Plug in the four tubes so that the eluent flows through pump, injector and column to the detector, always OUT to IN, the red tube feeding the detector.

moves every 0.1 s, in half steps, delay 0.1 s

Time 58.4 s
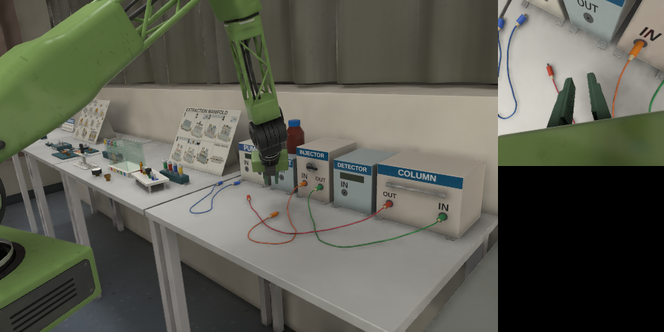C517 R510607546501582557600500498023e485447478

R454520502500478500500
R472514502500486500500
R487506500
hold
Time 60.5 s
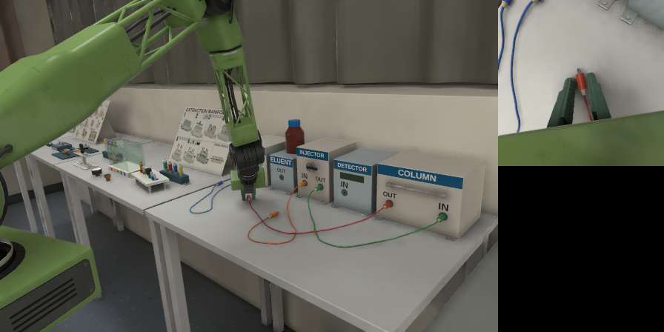C517 R491624560496582557600500506023e475462494

hold
hold
hold
hold
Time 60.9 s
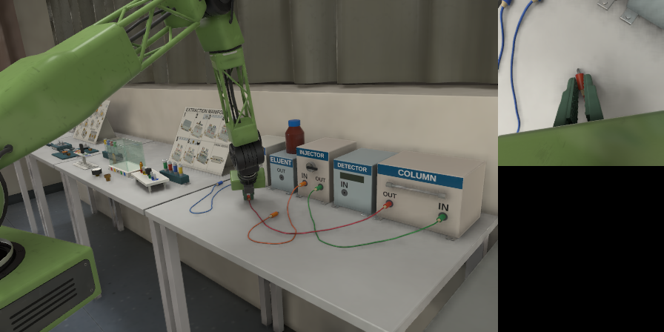C517 R491624560496582557600500506012e475462494

hold
R502476501500504500500
R505450498500508500500
R515426487500518500500
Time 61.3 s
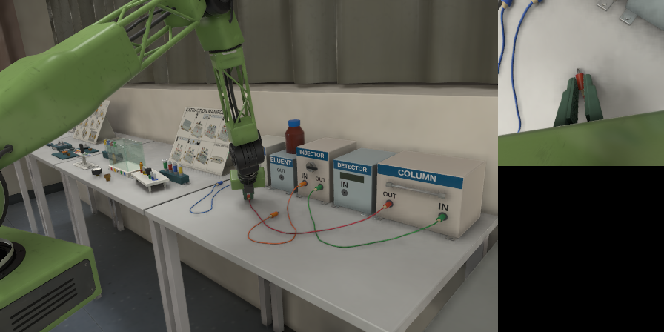C517 R491623560497582557600500505012e475460493

R534418476500526500500
R561442456500530500500
R583476438500530500500
R592498434500530500500
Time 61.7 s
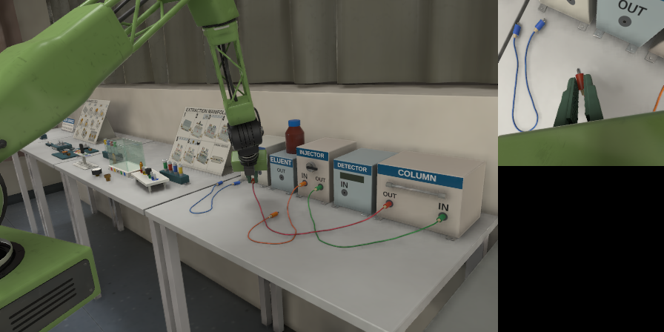C517 R499607554507582557599500487012e474447485

R593500432500532500500
R594498430500532500500
R594500430498530499500
R592500429498530499500
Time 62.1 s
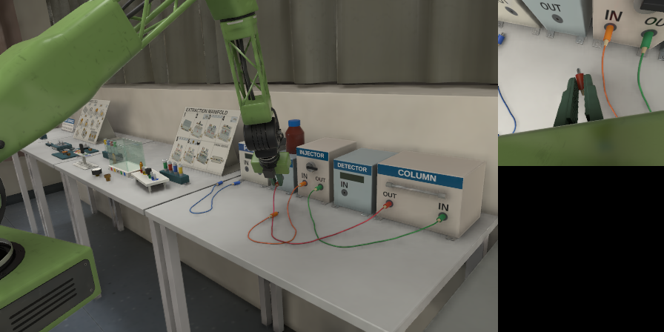C517 R520607539520582554593501464012e485445476

R590500428500532500500
R592502429500532500500
R592504434499530497500
R593514459499530497500
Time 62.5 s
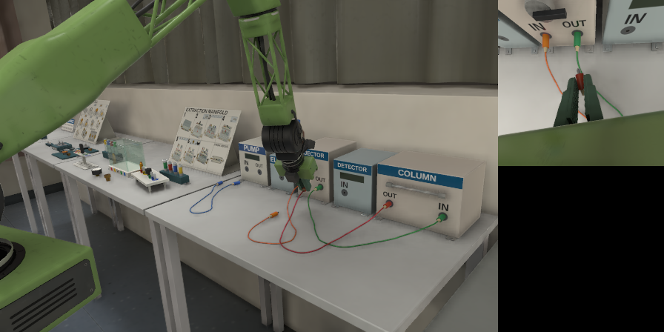C517 R541607523532582547582501443012e496445467

R589528486500528500500
R567532508500520500500
R540524519500510500500
R514512516
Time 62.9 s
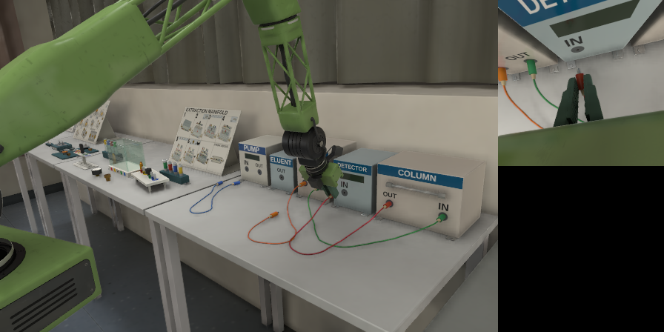C517 R559612518541582540569501428012e504452464

hold
R500498500501500498500
hold
hold
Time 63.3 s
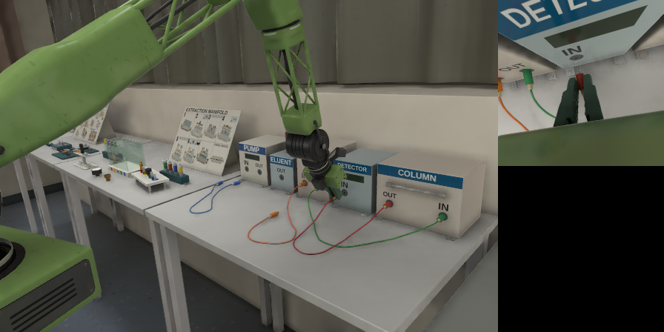C517 R561613520542582540568500427012e505454466

hold
hold
R506502505
R514502509
R515500510
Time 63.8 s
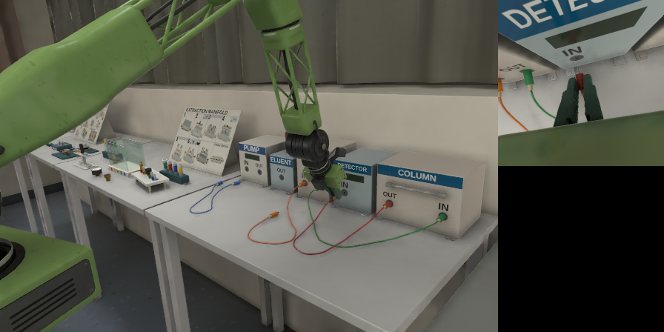C517 R562613521542582540568500427012e505454466

R513500511
R511500510
R509502509
R509500509
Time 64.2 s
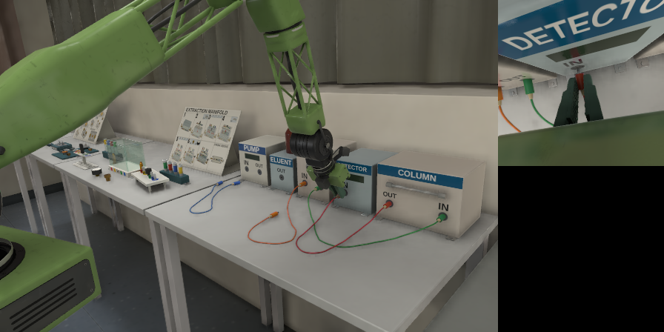C517 R565613523542582540568500427012e505455466

R512500512
R515500514
R520502519
R520502519
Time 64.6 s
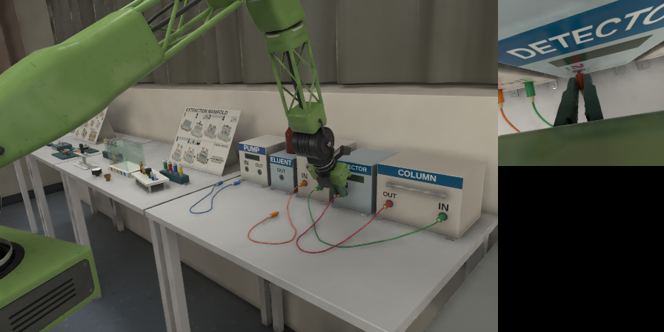C517 R565613524541583539568500427012e505456466

R525502521
R528502525
R524502523
R526500524
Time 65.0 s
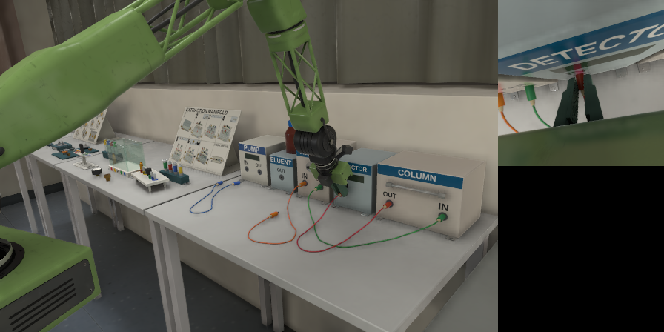C517 R566613525540584538568500427012e506456466

hold
hold
R516500512
R505500503
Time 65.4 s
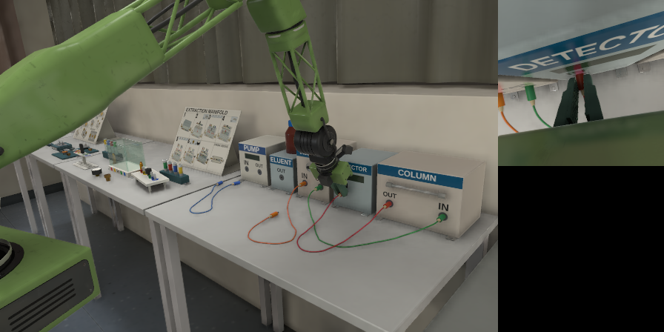C517 R566613525540584538568500427012e506456466

R502500501
R501500498
hold
hold
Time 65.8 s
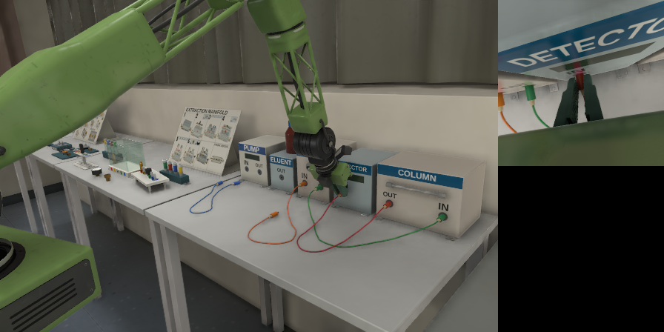C517 R566613525541582539569500427012e506456466

R499500497500502500511
hold
hold
hold
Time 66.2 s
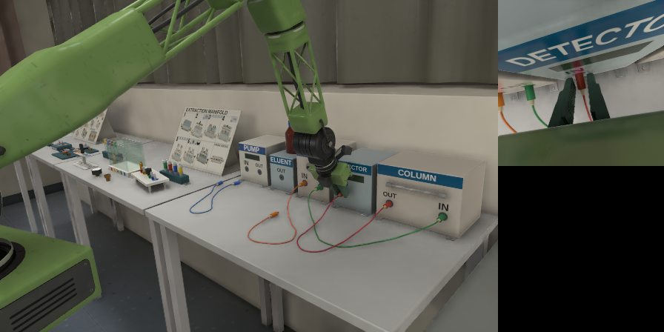C517 R566613524542582539568501427023e506456466

R495494496
R487480489
R468468484
R441466480
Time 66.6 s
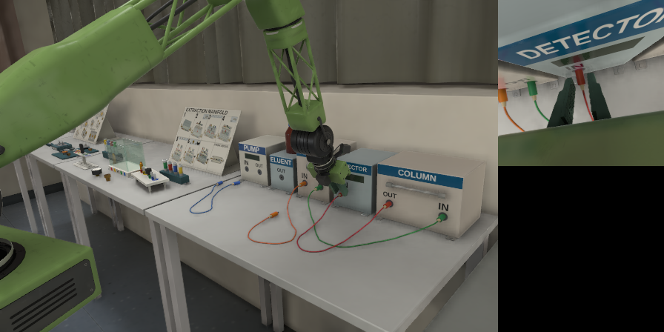C517 R564610523542582539568501427023e505454466

R420478481498498499500
R410496488
R405510494500498500500
R404514496
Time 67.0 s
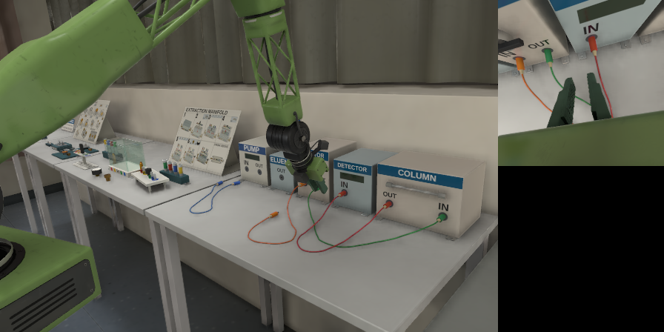C517 R546607519542582539569500427023e496446467

R404514496
R404514496
R407514495
R411514495500498500500
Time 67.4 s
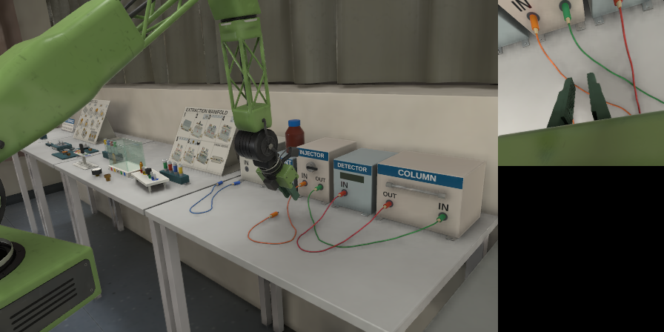C517 R525610518542582540569500427023e486445475

R427512495
R450508498
R472504498
R489502499
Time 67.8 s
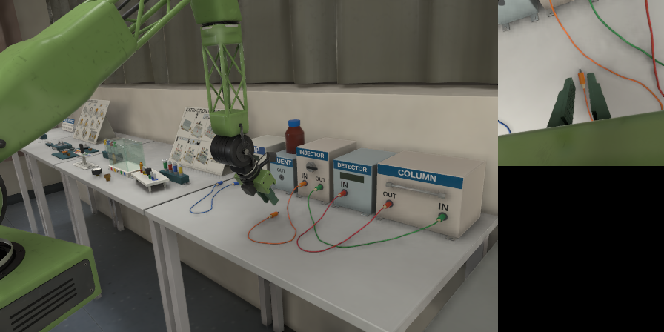C517 R510612517542582540569500428023e478446482

hold
hold
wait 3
R502500501
hold
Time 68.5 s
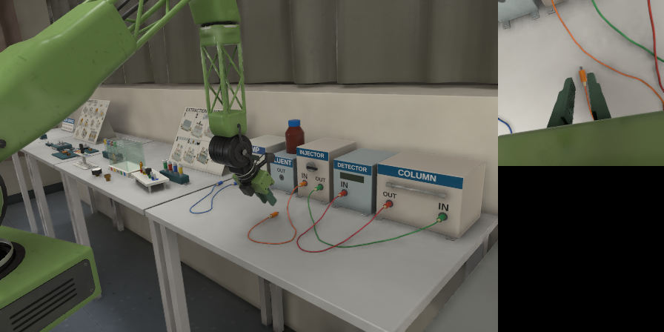C517 R510612517541582540569500428023e477446482

hold
hold
R503514504
R508528506
R511542510
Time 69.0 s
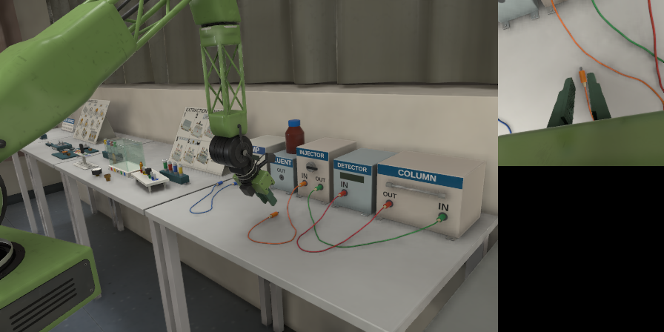C517 R510613517541582540569500428023e478447483

R509546509
R507538508
R505526504
R502512501
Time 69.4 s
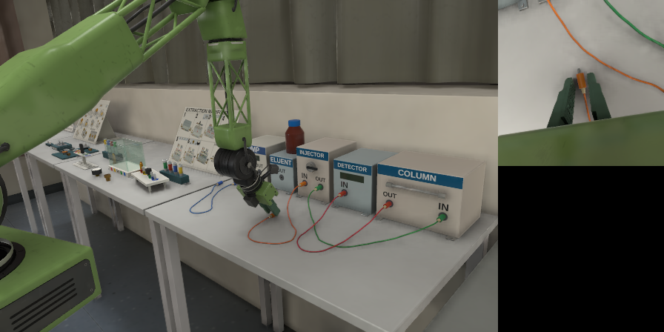C517 R512623520541582540569500428023e481456487

R500506500
hold
R500500500499500502477
hold
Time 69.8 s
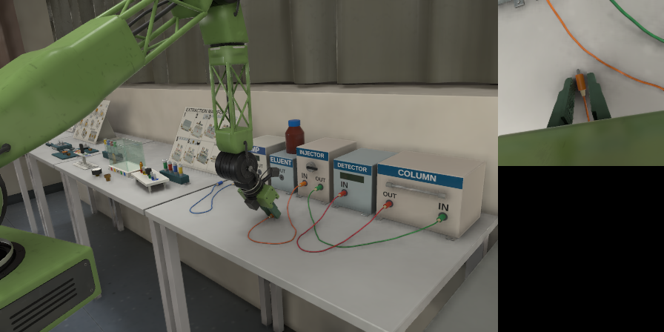C517 R513624520541582540569500428023e482457487

hold
hold
hold
hold
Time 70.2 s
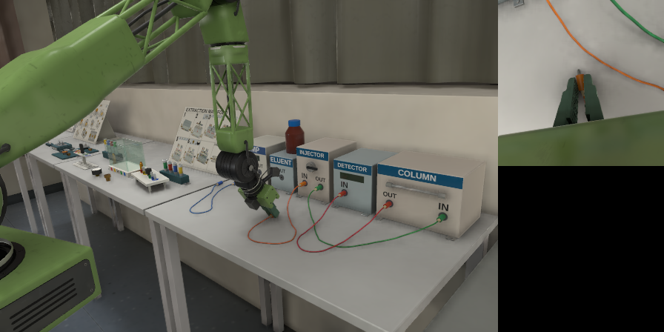C517 R513624520541582540569500428012e482457487

hold
hold
R500480500
R499454502
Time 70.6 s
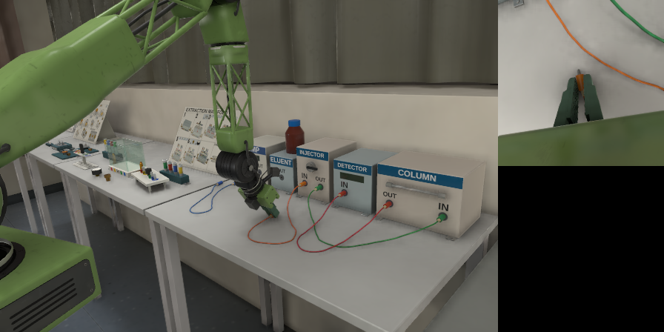C517 R513624520541582540569500428011e482457487

R495428511
R491418527500502500500
R481440557
R470472585
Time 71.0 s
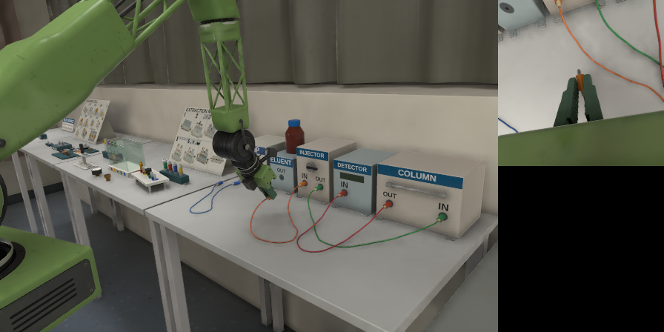C517 R511608524541582540569500427011e476444482

R465494599
R465498599
R465498599
R465500599
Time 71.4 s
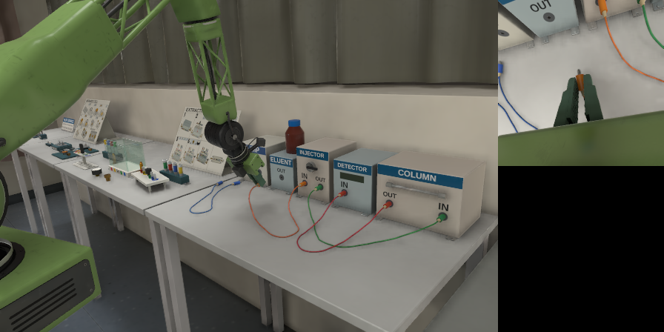C517 R503607546541582539569500427011e463444489

R465498599
R465500599
R467502600
R472504600501500498500
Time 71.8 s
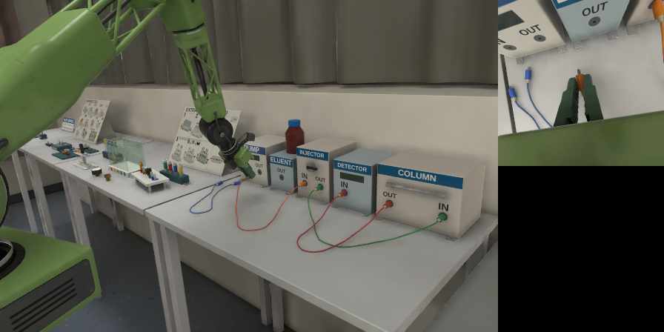C517 R495607568541582539569500427011e453449497

R490514593
R511528583
R524528556
R523520531
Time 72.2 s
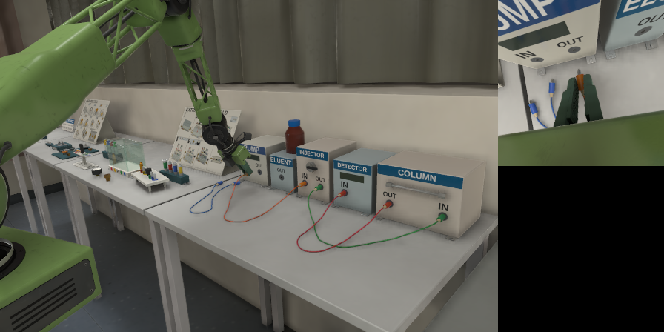C517 R495611587542582539569500427011e448459505

R515510514
R507506504500502500500
hold
hold
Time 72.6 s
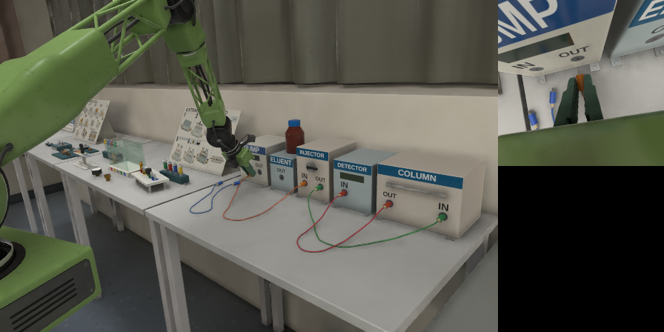C517 R497613590542582539568500427011e449464507

hold
hold
R507500504
R514500507
R515500510
